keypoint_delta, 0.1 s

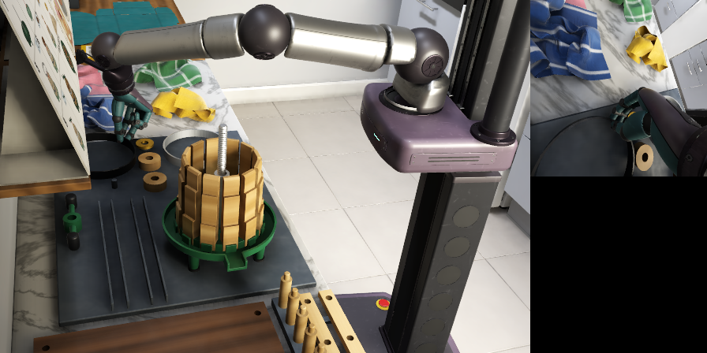R -283 754 1302, -15 95 -28, 45 32 83, 0, tips 15 39 124, 25 50 124, 8 52 125, -9 41 58, -20 38 54. Base. Camera 791, 4 54 84, 100 -7 0

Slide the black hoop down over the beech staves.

R512485519486484474489492479t503530485i495489494m497486493r500499500l501500500 B500500500
